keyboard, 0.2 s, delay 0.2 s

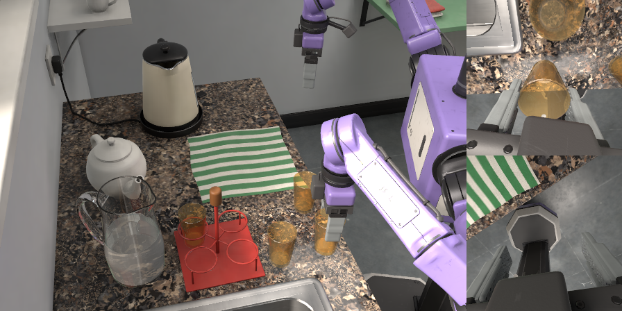R 194 672 1136, 0 100 0, 13 0 99, 94. L 190 741 679, 0 100 0, 1 0 100, 59. Base. Camera 1764, 0 64 77, 100 0 0

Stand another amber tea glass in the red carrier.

L> a41 r7 s15 q3 x10
